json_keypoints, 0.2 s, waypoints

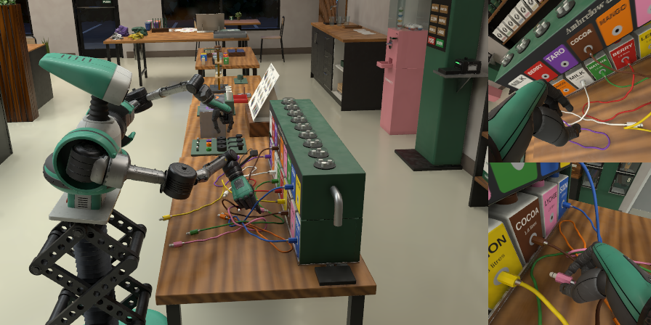R 588 26 46, 49 -1 -87, 0 -100 1, 4, tips 14 33 125, 16 60 126, 7 45 62, -10 43 55, -22 42 51. L 471 331 263, 0 0 -100, -98 -18 0, 13, tips 15 -27 124, 15 -67 126, 6 -44 74, -10 -40 66, -21 -39 60. Base. Camera 452 -1653 875, 5 93 -36, 100 -6 -2
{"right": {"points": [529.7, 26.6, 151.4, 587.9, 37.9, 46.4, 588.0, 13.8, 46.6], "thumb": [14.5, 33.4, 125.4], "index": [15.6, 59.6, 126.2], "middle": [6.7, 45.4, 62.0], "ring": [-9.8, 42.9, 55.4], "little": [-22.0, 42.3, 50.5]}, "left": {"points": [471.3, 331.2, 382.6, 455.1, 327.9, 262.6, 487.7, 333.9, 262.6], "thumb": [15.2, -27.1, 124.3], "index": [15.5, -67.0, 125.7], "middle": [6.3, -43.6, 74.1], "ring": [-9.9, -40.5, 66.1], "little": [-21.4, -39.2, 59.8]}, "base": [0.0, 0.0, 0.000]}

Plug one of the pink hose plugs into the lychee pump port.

{"right": {"points": [525.0, 23.7, 201.0, 587.0, 41.2, 99.3, 586.9, 21.3, 97.7], "thumb": [17.0, 55.9, 117.4], "index": [19.2, 39.1, 118.2], "middle": [6.7, 45.4, 63.0], "ring": [-10.0, 42.6, 56.0], "little": [-21.3, 41.5, 51.3]}, "left": {"points": [470.8, 330.7, 382.9, 454.6, 327.5, 262.9, 487.5, 333.5, 263.0], "thumb": [15.4, -26.6, 124.2], "index": [15.3, -67.1, 125.4], "middle": [6.3, -43.7, 74.1], "ring": [-10.0, -40.8, 66.0], "little": [-21.2, -39.4, 59.7]}, "base": [0.1, -0.1, 0.000]}
